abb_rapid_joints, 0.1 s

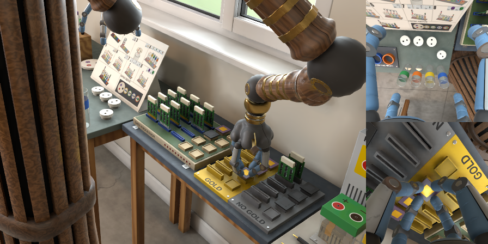R joints 78 56 -132 99 44 -63 -25, 455 -344 27, 0 0 -100, 31 95 0, 26, tips 0 -22 177, 25 -1 178, 0 23 178, -24 -1 178. L joints -47 43 84 111 -44 -107 67, 597 345 297, 3 2 -100, 49 -87 0, 195, tips 0 110 179, 110 0 179, 0 -110 179, -110 0 179. Torso joints 592. Base. Camera -545 -709 791, 74 45 -50, 55 -84 5
T_ROB_R: MoveAbsJ [77.5,55.7,-131.5,99.0,43.9,-62.8,-25.4], vmax, fine, tool0;
T_ROB_R: g_MoveTo 26.2;
T_ROB_R: Set_thumb [0.0,-22.5,177.0];
T_ROB_R: Set_index [24.8,-0.7,178.2];
T_ROB_R: Set_middle [0.1,23.3,177.5];
T_ROB_R: Set_ring [-23.8,-0.7,177.9];
T_ROB_L: MoveAbsJ [-47.3,42.6,83.8,110.5,-44.3,-107.2,66.9], vmax, fine, tool0;
T_ROB_L: g_MoveTo 195.4;
T_ROB_L: Set_thumb [0.0,109.8,178.8];
T_ROB_L: Set_index [109.8,0.0,178.8];
T_ROB_L: Set_middle [0.0,-109.8,178.8];
T_ROB_L: Set_ring [-109.8,0.1,178.8];
Set_torso [592.1];
Set_base [0.0,0.0,0.0];

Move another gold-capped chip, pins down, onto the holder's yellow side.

T_ROB_R: MoveAbsJ [77.4,55.5,-131.6,98.5,43.8,-62.7,-25.5], vmax, fine, tool0;
T_ROB_R: g_MoveTo 11.2;
T_ROB_R: Set_thumb [0.0,-17.4,174.1];
T_ROB_R: Set_index [12.7,0.3,172.2];
T_ROB_R: Set_middle [0.1,13.2,171.7];
T_ROB_R: Set_ring [-11.9,0.3,172.0];
